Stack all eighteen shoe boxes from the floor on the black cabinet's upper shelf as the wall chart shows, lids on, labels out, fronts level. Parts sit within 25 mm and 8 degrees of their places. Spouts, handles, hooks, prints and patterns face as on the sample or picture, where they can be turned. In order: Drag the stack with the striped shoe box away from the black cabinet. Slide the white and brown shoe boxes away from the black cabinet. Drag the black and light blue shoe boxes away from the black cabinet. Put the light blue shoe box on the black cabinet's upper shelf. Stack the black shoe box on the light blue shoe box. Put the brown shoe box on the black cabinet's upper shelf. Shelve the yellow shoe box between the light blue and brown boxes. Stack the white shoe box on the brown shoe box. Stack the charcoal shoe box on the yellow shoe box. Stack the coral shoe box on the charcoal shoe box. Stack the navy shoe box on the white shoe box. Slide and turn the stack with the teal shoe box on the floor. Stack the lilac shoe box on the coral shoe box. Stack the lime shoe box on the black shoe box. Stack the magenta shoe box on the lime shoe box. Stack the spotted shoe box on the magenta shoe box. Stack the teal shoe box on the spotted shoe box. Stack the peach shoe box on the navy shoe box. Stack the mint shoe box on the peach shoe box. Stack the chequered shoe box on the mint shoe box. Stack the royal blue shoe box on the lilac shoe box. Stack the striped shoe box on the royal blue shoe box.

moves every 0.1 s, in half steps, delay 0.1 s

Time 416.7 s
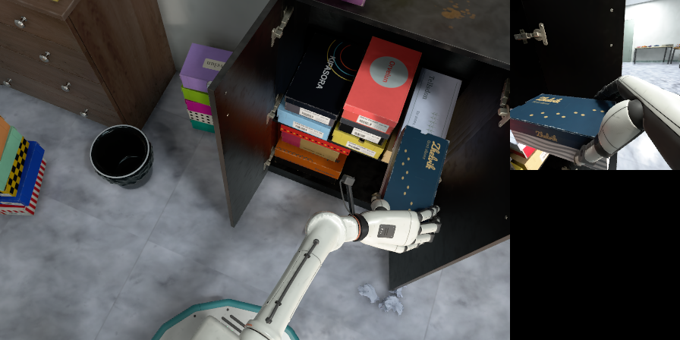C567 R597771340544571555589474462123t521493677i530641679m506634679r482635672l461637651e483726226

R527506565m501484499r500496501
R525506564r500498500
R527508565r500502500
R527508565
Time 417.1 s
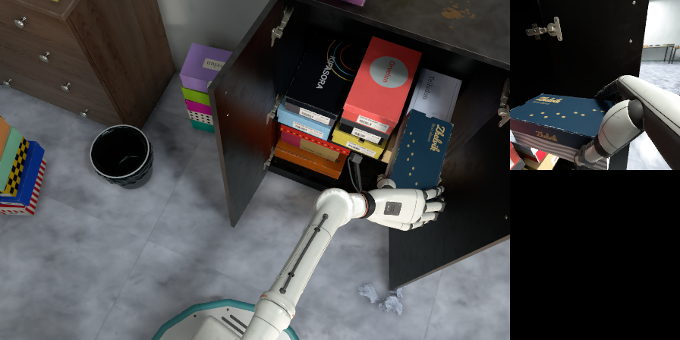C567 R603773355544572554589474462123t521493677i530641679m505634679r482633673l461637651e491728239

R528506563
R527504565m501484500r500497500
R526504559
R523504555r500499500
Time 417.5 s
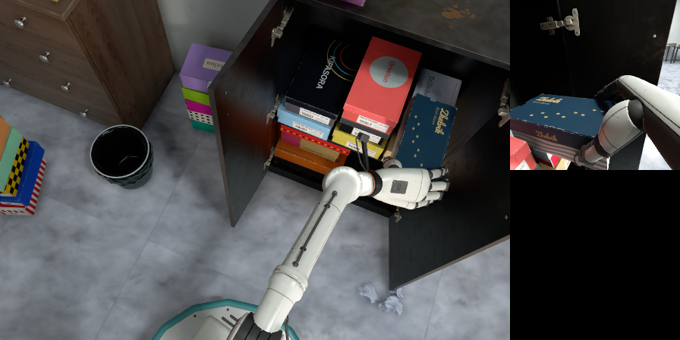C567 R609775369544572554589474462123t521493677i530641679m505633680r482633673l461637651e498732252

R520502549r500503500
R518502545
R516502540
R514504531r500496500
